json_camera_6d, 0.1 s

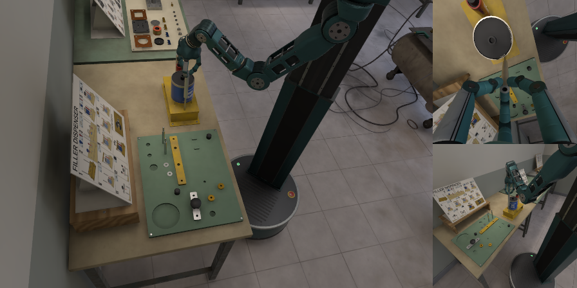R -122 -303 1341, -13 61 78, 75 58 -32, 10, tips 0 -12 151, 11 7 152, -13 8 152. Base. Camera 1974, 13 -59 -80
{"arm": {"position": [-0.122, -0.303, 1.341], "rotation": [0.643, -0.547, 0.535, 0.754, 0.576, -0.317], "gripper": 0.010, "thumb": [0.000, -0.012, 0.151], "index": [0.011, 0.007, 0.152], "middle": [-0.013, 0.008, 0.152]}, "base": [0.000, 0.000, 0.000]}

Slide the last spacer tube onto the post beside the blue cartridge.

{"arm": {"position": [-0.128, -0.273, 1.382], "rotation": [0.644, -0.546, 0.536, 0.753, 0.579, -0.313], "gripper": 0.014, "thumb": [0.000, 0.010, 0.138], "index": [-0.016, -0.009, 0.132], "middle": [0.015, -0.010, 0.129]}, "base": [0.000, 0.000, 0.000]}
